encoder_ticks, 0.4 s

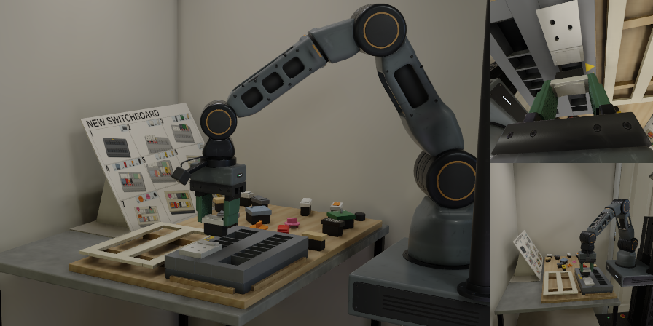R joints -32 22 104 0 53 -58, 435 240 117, 0 1 -100, 100 0 0, 48. Torso joints 496. Base. Camera -374 1537 504, 49 -85 -18, -86 -50 1
1679,2301,3234,2054,2654,1389,48,496,0,0,2048

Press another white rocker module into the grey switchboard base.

1680,2308,3237,2054,2643,1389,38,496,0,0,2048
